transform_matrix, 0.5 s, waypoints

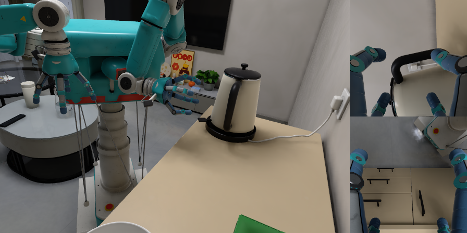R 387 -142 945, 0 0 -100, 0 100 0, 126, tips 0 -73 123, 72 0 123, 0 72 123, -72 0 123. L 453 214 954, 65 76 -2, 42 -38 -82, 80, tips 0 46 123, 46 0 123, 0 -47 123, -47 0 123. Camera 1035 -55 1219, -83 31 -46, 31 95 7
right matrix: -1.000 0.000 -0.002 0.387 0.000 1.000 0.000 -0.142 0.002 0.000 -1.000 0.945; gripper: 0.126; thumb: 0.000 -0.073 0.123; index: 0.072 0.000 0.123; middle: 0.000 0.072 0.123; ring: -0.072 0.000 0.123
left matrix: 0.629 0.423 0.652 0.453 -0.527 -0.384 0.758 0.214 0.571 -0.821 -0.018 0.954; gripper: 0.080; thumb: 0.000 0.046 0.123; index: 0.046 0.000 0.123; middle: 0.000 -0.047 0.123; ring: -0.047 0.000 0.123

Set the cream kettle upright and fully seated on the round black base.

done
